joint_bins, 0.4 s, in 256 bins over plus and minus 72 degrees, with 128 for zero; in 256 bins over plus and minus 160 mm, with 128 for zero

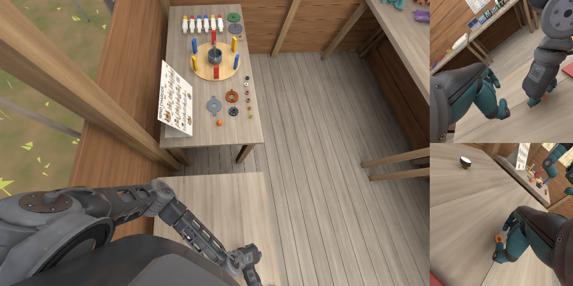R joints -2 52 -106 83 95 44 -54, -20 -254 12, -1 1 -100, 73 69 0, 19, tips 17 23 106, 17 70 107, 6 43 74, -10 40 66. L joints 15 -1 -108 87 -15 -60 56, 60 -214 150, 0 1 -100, -49 87 1, 18, tips 17 -24 107, 17 -70 108, 6 -43 74, -10 -40 66. Torso joints 740. Base. Camera 208 24 997, 30 15 -94, 44 -90 0

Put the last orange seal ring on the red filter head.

128 126 128 125 127 128 130 50 128 128 128 128 128 128 128 128 128 128 128 128 128 128 128 128 128 128 128 48 128 128 128 128 128 128 128 128 128 128 128 128 128 128 128 128
